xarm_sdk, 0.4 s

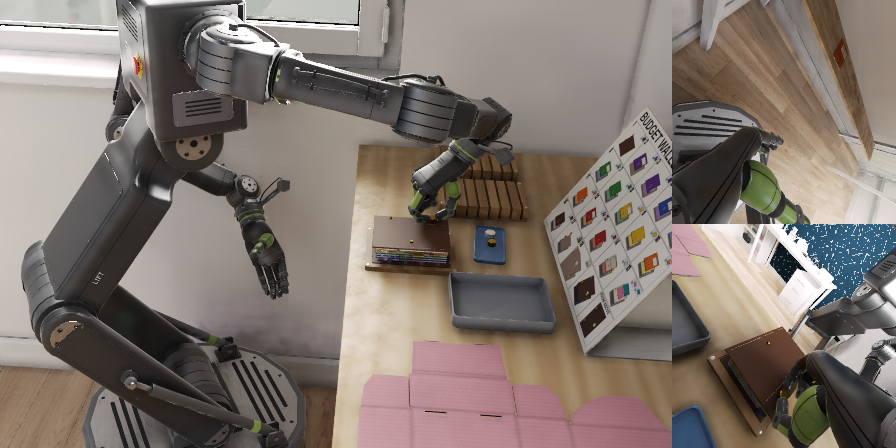R 415 -276 824, 0 0 -100, -99 11 0, 3, tips 17 34 107, 18 59 108, 6 45 63, -10 43 56, -22 42 51. L 175 -23 607, -40 -91 -8, -52 16 84, 96, tips 15 12 123, 21 -106 124, 4 -106 125, -13 -107 122, -28 -104 102. Base. Camera -337 -1427 1616, 37 78 -51, 91 -41 3
right.set_servo_cartesian([414.8, -275.7, 823.7, 180.0, 0.1, -96.1])
right.set_gripper_position(29)
right.move_thumb(17.3, 33.6, 106.7)
right.move_index(18.2, 58.9, 108.4)
right.move_middle(6.4, 44.9, 62.8)
right.move_ring(-10.1, 43.2, 55.7)
right.move_little(-21.9, 41.7, 51.3)
left.set_servo_cartesian([175.2, -23.4, 607.2, 95.3, -32.6, -26.3])
left.set_gripper_position(850)
left.move_thumb(15.0, 12.0, 123.1)
left.move_index(21.1, -105.7, 124.2)
left.move_middle(4.0, -106.2, 125.3)
left.move_ring(-12.6, -106.9, 121.5)
left.move_little(-28.2, -104.4, 102.2)
base.move(0.0, 0.0, 0.0)

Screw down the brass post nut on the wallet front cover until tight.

right.set_servo_cartesian([414.8, -276.2, 823.7, 180.1, 0.3, -99.5])
right.set_gripper_position(0)
right.move_thumb(21.1, 56.7, 91.4)
right.move_index(24.2, 34.7, 90.1)
right.move_middle(6.4, 44.9, 62.7)
right.move_ring(-10.4, 42.7, 55.8)
right.move_little(-21.4, 41.2, 51.7)
left.set_servo_cartesian([175.3, -23.7, 607.2, 95.3, -32.6, -26.3])
base.move(0.2, 0.1, 0.0)
